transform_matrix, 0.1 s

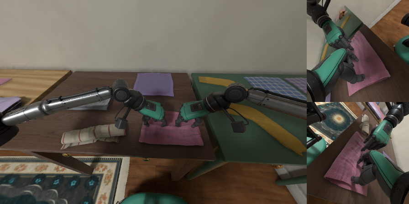R 439 -120 797, 7 -1 -100, 2 100 -1, 32, tips 15 14 124, 15 79 125, 7 43 74, -10 40 66, -21 39 60. L 436 14 797, 8 -1 -100, 0 100 -1, 32, tips 15 -14 124, 15 -79 125, 7 -43 74, -10 -41 66, -22 -39 60. Base. Head 3 32. Camera 195 4 1194, 69 4 -72, 5 -100 -1
right matrix: -0.997 0.020 0.071 0.439 0.019 1.000 -0.007 -0.120 -0.071 -0.005 -0.997 0.797; gripper: 0.032; thumb: 0.015 0.014 0.124; index: 0.015 0.079 0.125; middle: 0.007 0.043 0.074; ring: -0.010 0.040 0.066; little: -0.021 0.039 0.060
left matrix: -0.997 0.002 0.077 0.436 0.002 1.000 -0.006 0.014 -0.077 -0.006 -0.997 0.797; gripper: 0.032; thumb: 0.015 -0.014 0.124; index: 0.015 -0.079 0.125; middle: 0.007 -0.043 0.074; ring: -0.010 -0.041 0.066; little: -0.022 -0.039 0.060
base: 0.000 0.000 0.000
head: 0.052 0.557

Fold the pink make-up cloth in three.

right matrix: -0.999 0.019 0.036 0.442 0.019 1.000 -0.008 -0.120 -0.036 -0.008 -0.999 0.796; thumb: 0.015 0.015 0.124; middle: 0.006 0.044 0.074
left matrix: -0.999 0.002 0.042 0.438 0.002 1.000 -0.008 0.014 -0.042 -0.008 -0.999 0.796; thumb: 0.015 -0.015 0.124; ring: -0.010 -0.041 0.065; little: -0.021 -0.039 0.060
